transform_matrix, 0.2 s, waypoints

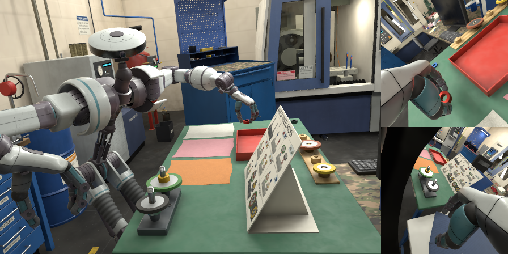R 583 -656 227, 0 -1 -100, 32 95 -1, 58, tips 21 18 154, 30 97 155, 6 97 155. L 436 596 67, -1 0 -100, -97 -26 1, 32, tips 22 -30 153, 30 -82 155, 6 -83 154. Base. Camera 1184 -946 546, -57 77 -28, 82 57 -11
right matrix: -0.949 0.315 -0.001 0.583 0.315 0.949 -0.007 -0.656 -0.002 -0.007 -1.000 0.227; gripper: 0.058; thumb: 0.021 0.018 0.154; index: 0.030 0.097 0.155; middle: 0.006 0.097 0.155
left matrix: 0.256 -0.967 -0.007 0.436 -0.967 -0.256 0.001 0.596 -0.003 0.007 -1.000 0.067; gripper: 0.032; thumb: 0.022 -0.030 0.153; index: 0.030 -0.082 0.155; middle: 0.006 -0.083 0.154
base: 0.000 0.000 0.000

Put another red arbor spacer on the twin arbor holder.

right gripper: 0.059; thumb: 0.022 0.018 0.154
left matrix: 0.239 -0.971 -0.007 0.445 -0.971 -0.239 0.001 0.578 -0.003 0.007 -1.000 0.079; gripper: 0.017; thumb: 0.023 -0.038 0.152; index: 0.029 -0.077 0.153; middle: 0.005 -0.081 0.154
